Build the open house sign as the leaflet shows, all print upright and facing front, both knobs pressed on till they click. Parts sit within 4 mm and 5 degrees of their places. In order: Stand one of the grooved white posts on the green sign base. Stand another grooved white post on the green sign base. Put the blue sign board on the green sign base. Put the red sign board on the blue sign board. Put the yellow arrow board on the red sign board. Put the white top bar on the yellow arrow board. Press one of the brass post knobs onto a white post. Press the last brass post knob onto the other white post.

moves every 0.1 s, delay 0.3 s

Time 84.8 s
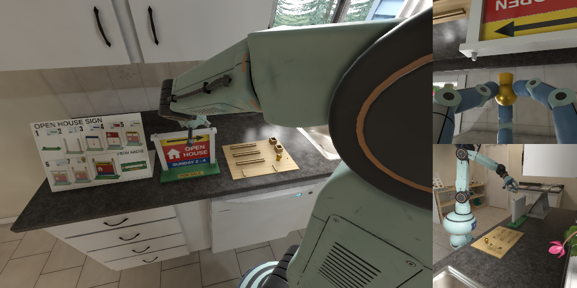C542 R479586378505566575414465537019t500483646i517509646m486509646e532513272 E463541

R448503495t500524486i469483477m530481478
R456509495t500523487i471484479m528482480
R469514496500500500500
R485510498
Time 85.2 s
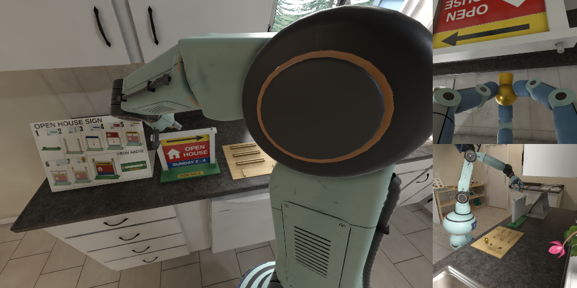C542 R455587375506568573415465539019t500483646i517509646m486509646e519517281 E463541

R496503500
R500499500500499501500
hold
hold
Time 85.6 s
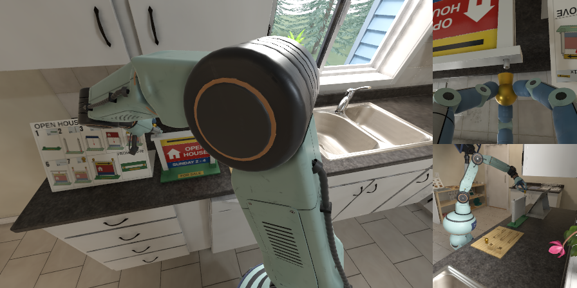C542 R441591373506568573415466540019t500483646i517509646m486509646e509521285 E463541

R501503501496500502500
R502507502492500504500
R501508502494500503500
R501507501
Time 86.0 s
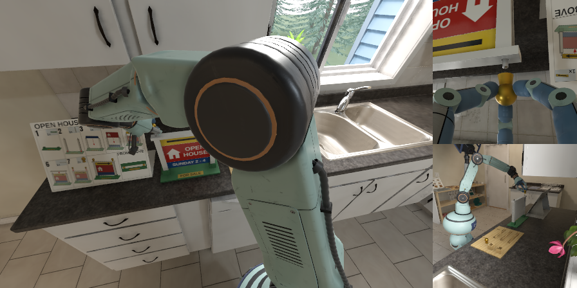C542 R441591373505568573415465539019t500483646i517509646m486509646e509521285 E463541

R500505499
hold
hold
hold
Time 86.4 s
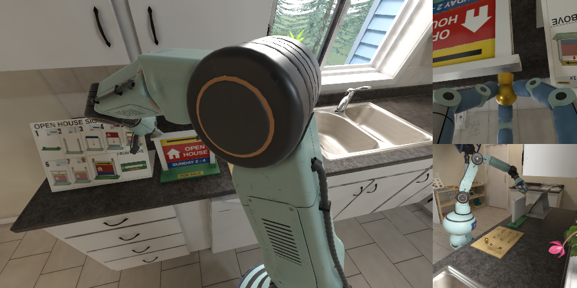C542 R441594374503574567416465542019t500483646i517509646m486509646e509521286 E463541

R500504500
R500508500499500500500
R500509500
R500510500499500499500t500524486i469482477m530481478
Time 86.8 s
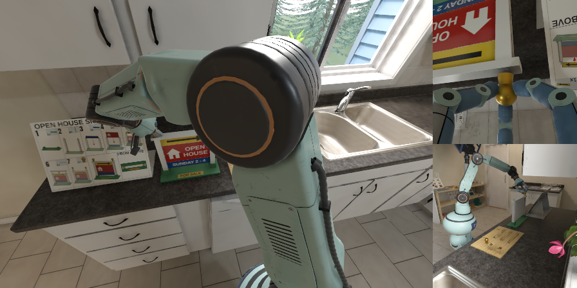C542 R441595374503574567416465542019t500483646i517509646m486509646e509521286 E463541

R499510501t500527484i466480473m534479473
Rt500529481i464478468m537477468
R500504501t500531479m539477464
R500500501
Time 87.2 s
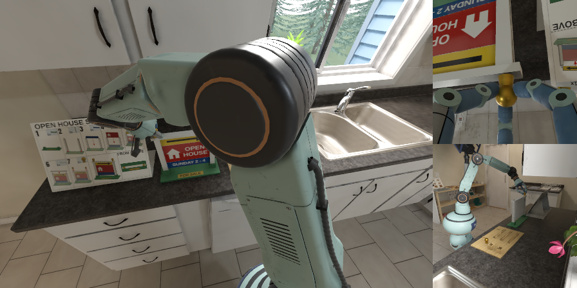C542 R441597374503574567416465542019t500484645i516511645m485509646e508522287 E463541

R499499502499501500500m539477465
hold
R500500500t500526484i467481475m533479473
Rt500522488i472484481m529482479
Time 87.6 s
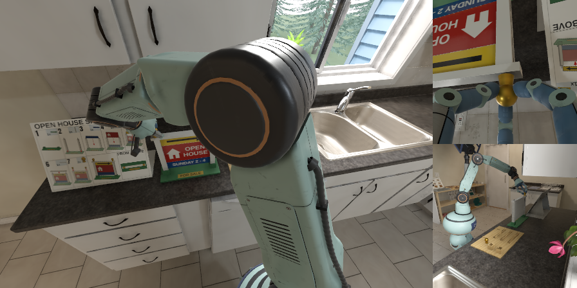C542 R441596374503575566416466542019t500484645i516510645m486509646e509521286 E463541

Rt500517491i478487486m523486485
Rt500506497i492495496m509495496
R500499500t500499500i501500500m500501500
Rt500497500i502501500m498501500
Rt500496500i503502500m496502500
Rt500483500i514509500m484509499
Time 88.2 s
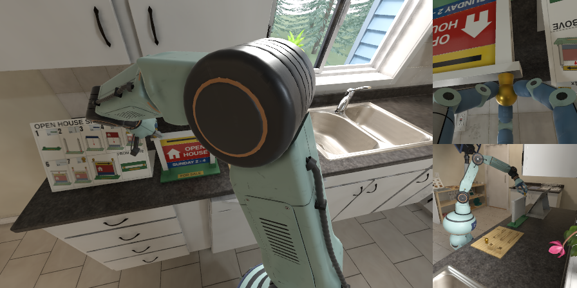C542 R441596374503575566416466543021t500483646i517510646m485510647e508522287 E463541

R500498499t500481500i517510500m482510499
R500490494t500486500i511506500m487507500
R502482490i504502500
R515482489500499500500
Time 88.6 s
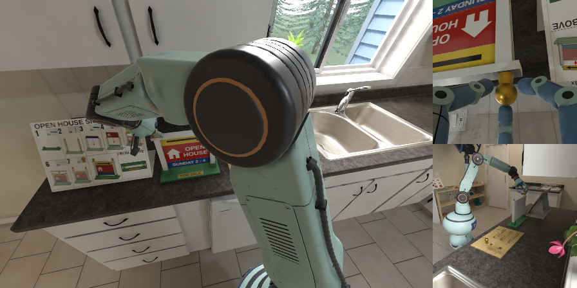C542 R441596374503575566416466543041t500472646i525515646m476515646e508522287 E463541

R531487492501498499500
R545497498501498499500
R551506502501498499500
R553510504501497499500
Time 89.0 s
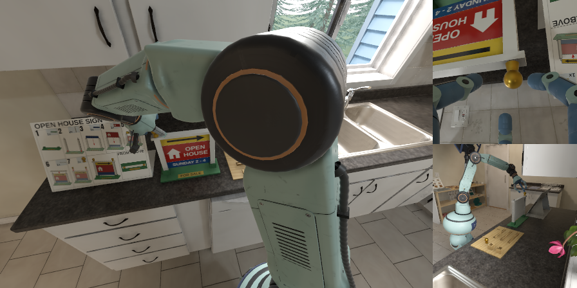C542 R446589370503575567416466542060t500462646i533519646m467519646e513519283 E463541

R554510504501497498500
R553510504501498498500
R553510504502499498500
R553511504502499498500
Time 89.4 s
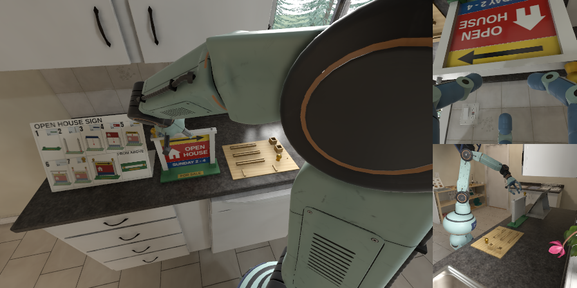C542 R468592371501573568414466537060t500462646i533519646m467519647e527514276 E463541

R552513504501498498500
R552515504501498498500
R552516504501499498500
R551518504501499499500
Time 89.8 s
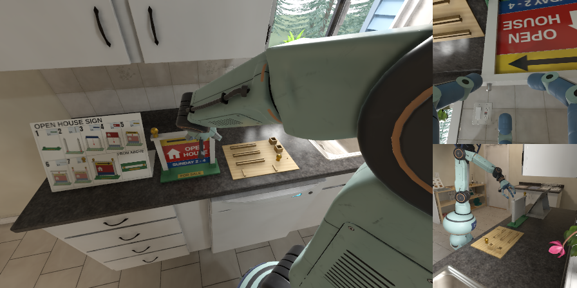C542 R491596373500572570412467534060t500462646i533519646m467519647e537512267 E463541

R551521504500498499500
R549522504500498499500
R549524504500498500500
R549524504499498500500
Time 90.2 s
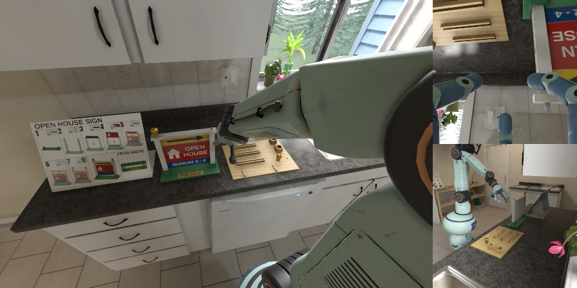C542 R514604375499571571410468530060t500462646i533519646m467519647e538512261 E463541

R549524504500498500500
R548524504500498501500
R550523504501498501500
R549524504501497500500
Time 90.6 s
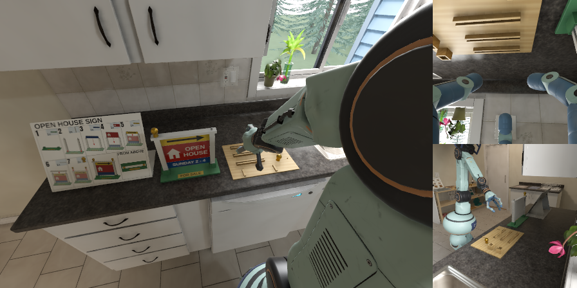C542 R535615376495571570409467527060t500462646i533519646m467519647e534512265 E463541

R550525504501497500500
R549525504502498501500
R547525504502498501500
R545527506502497500500
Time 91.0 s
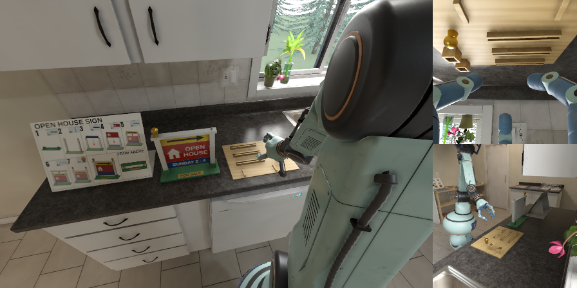C542 R557626378490570570409465522060t500462646i533519646m467519647e537514281 E463541

R539527510502498500500
R525526516501499500500
R510523518501499500500
R502514512
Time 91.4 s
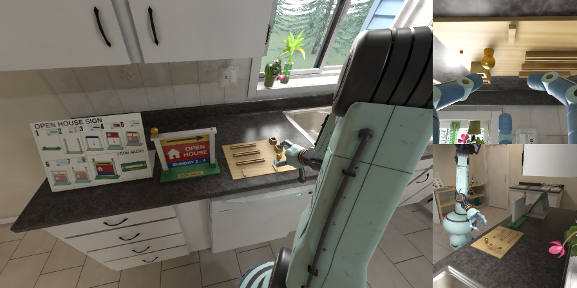C542 R577637380486568572409463517060t500462646i533519646m467519647e551520298 E463541

R500504504
hold
hold
R499505506t500504500i496497500m504497500
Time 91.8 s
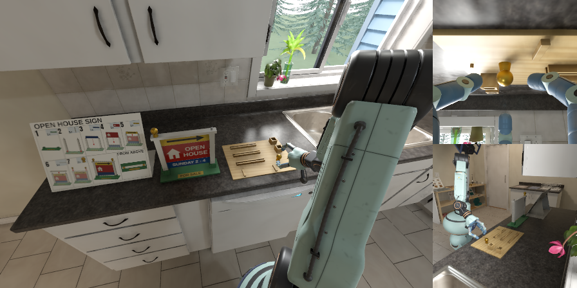C542 R581645386484567573408463515060t500462646i533519646m467519647e560528309 E463541

R497510511
R497512513t500504500m504497500
R497512513t500504500i496498500m504498500
R498510512t500504500i496498500m504498500
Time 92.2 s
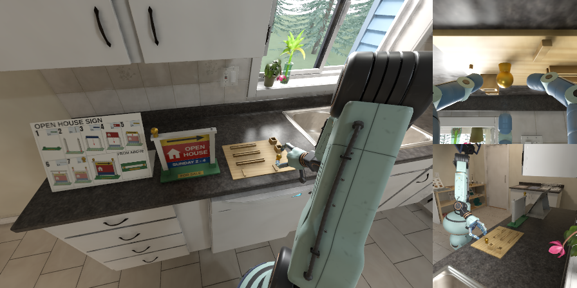C542 R581647388485567573408463515056t500464646i531518646m469518647e560528310 E463541

R498509510t500504500i496498500m504498500
R498505506t500504500i496498500m504498500
Rt500504500i496498500m504498500
Rt500504500i496498500m504498500
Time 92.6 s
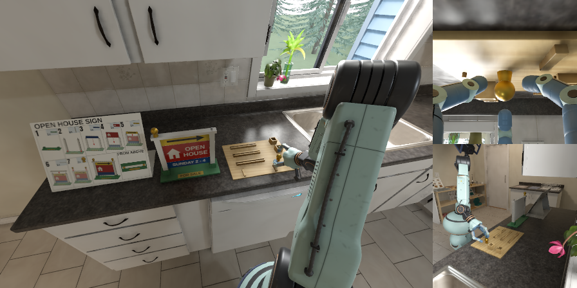C542 R580652393485567573408463515046t500469646i527515646m473515646e562532316 E463541

Rt500504500i496498500m504497500
Rt500504500i496498500m504497500
Rt500504500i496498500m504497500
Rt500504500i496498500m504498500
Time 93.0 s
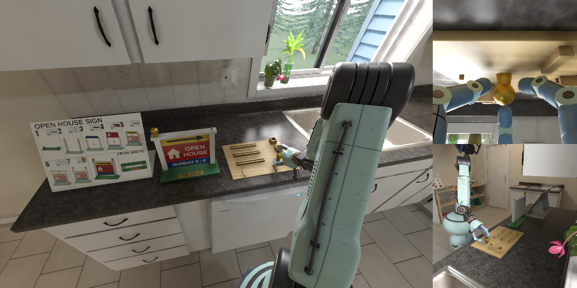C542 R580652394485567573408463515036t500474646i522513646m478513646e562533317 E463541

Rt500504500i496498500m504498500
Rt500504500i496498500m504498500
Rt500499500i496497500m501500500
Rt500505498i493495497m508495496
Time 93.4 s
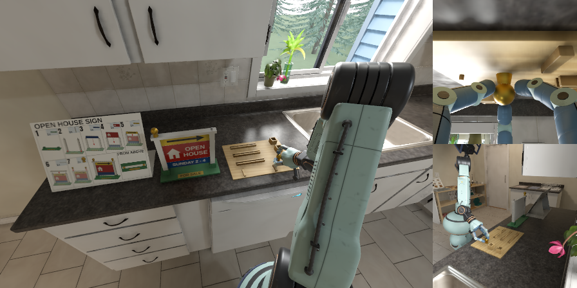C542 R580652394485567573408463515026t500479646i518511646m482510647e562533317 E463541

Rt500518490i478487485m524486484
R500499500t500525487i472484479m530483478
R499489499t500523487
R496477499m528484480
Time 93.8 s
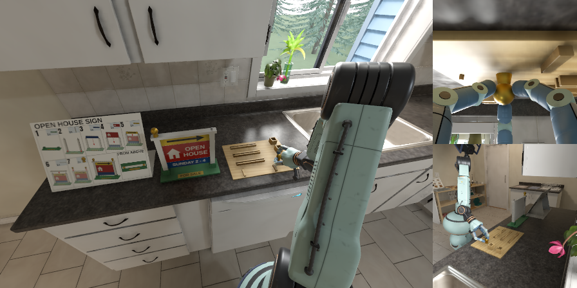C542 R580652394485567573408463515022t500480646i515509647m484509646e562533317 E463541

R484468497500502500500t500522488
R472463494500503500500
R465463493500503499500
R463463493500504499500t500523487i472483479m529483478
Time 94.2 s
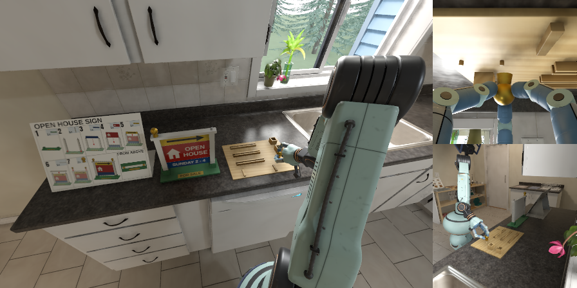C542 R578646394485567573409463516019t500482645i514509646m485509646e559530314 E463541

R462463493500504500500t500522488i474484480m527484480
R462462492501504500500
R464463493502504500500t500525485i471482476m531482476
R463463493502504500500t500522488i474484481m527484480
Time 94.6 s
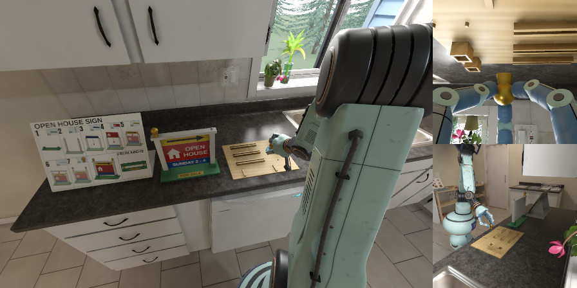C542 R563629391491567574409464521019t500482645i514509646m485509646e545520299 E463541

R463464493502504499500
R463464493502504499500
R462463493502504500500
R463463493502504500500
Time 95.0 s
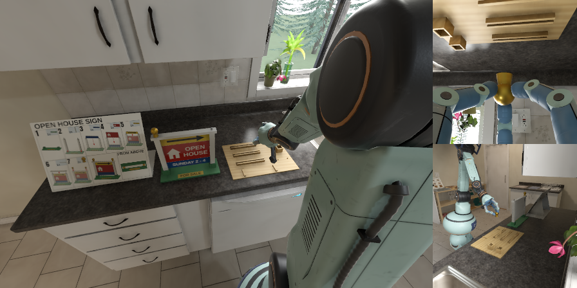C542 R547613388496565576410464526019t500482645i514509645m485508646e536514279 E463541

R462466493501503500500i474483481
R459470495500503500500t500525485i471481476m531482476
R455476497499503501500t500524486i472482478m530482477
R452483499498502501500t500522488i474484481m527484481
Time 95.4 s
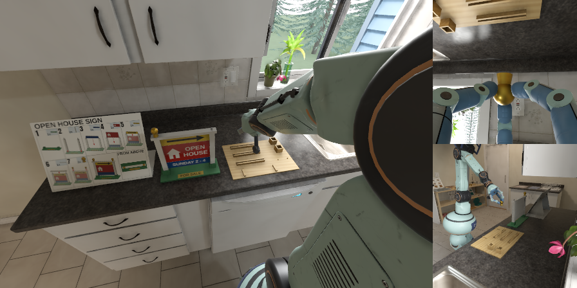C542 R531596385502563578412464531019t500482645i514509645m485508646e535512262 E463541

R449491501496501502500t500525486i471482477m530482477
R450499502495501502500t500528483i468480472m533480472
R459509503496501502500t500527483i469480473m533481473
R471516503498500501500t500524486i472482478m530482478
